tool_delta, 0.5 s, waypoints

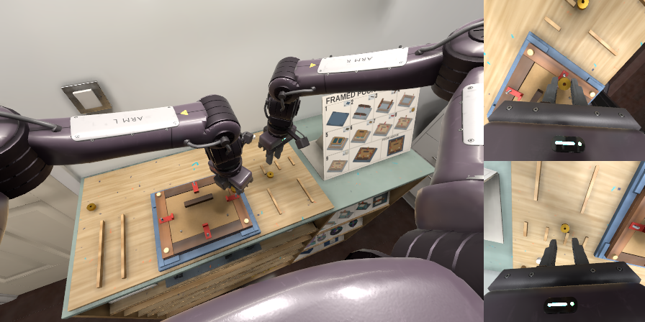R 104 517 425, 0 100 0, -76 0 -65, 28. L -21 519 312, 9 99 11, 78 0 -63, 24. Base. Camera 633, 0 78 62, 100 0 0

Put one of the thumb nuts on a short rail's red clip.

R501500500 L499500523500500500476 B500500500
